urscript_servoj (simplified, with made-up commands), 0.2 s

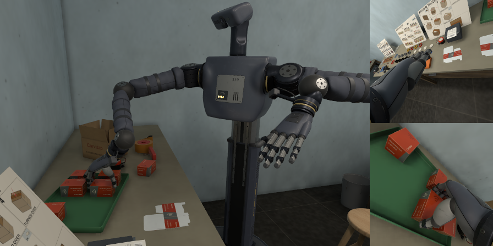R joints 75 41 -106 88 47 -87 113, 554 -322 847, -14 -10 -98, 55 -83 0, 82, tips 16 -2 125, 20 95 127, 4 95 125, -13 95 121, -28 97 106. L joints 44 86 -43 134 64 -61 41, 440 302 1062, 5 -1 -100, -98 21 -5, 29, tips 56 -104 74, 27 -144 97, 5 -153 102, -17 -145 97, -40 -124 84. Torso joints 751. Base. Camera 1092 430 1320, -80 -54 -25, -56 83 1
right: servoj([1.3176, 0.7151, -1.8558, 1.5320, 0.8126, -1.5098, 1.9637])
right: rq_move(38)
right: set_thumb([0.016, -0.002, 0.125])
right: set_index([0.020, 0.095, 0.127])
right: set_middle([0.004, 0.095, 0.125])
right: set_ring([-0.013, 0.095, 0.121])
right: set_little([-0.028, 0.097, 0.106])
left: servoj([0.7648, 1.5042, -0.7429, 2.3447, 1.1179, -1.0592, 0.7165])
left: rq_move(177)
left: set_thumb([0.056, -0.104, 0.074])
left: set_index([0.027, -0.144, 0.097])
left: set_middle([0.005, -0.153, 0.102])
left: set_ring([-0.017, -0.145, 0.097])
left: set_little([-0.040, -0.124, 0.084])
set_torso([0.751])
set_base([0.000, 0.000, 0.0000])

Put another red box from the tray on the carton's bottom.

right: rq_move(69)
right: set_thumb([0.015, 0.002, 0.125])
right: set_index([0.020, 0.099, 0.126])
right: set_middle([0.004, 0.098, 0.125])
right: set_ring([-0.013, 0.097, 0.121])
left: rq_move(176)
left: set_thumb([0.055, -0.104, 0.074])
left: set_middle([0.005, -0.154, 0.101])
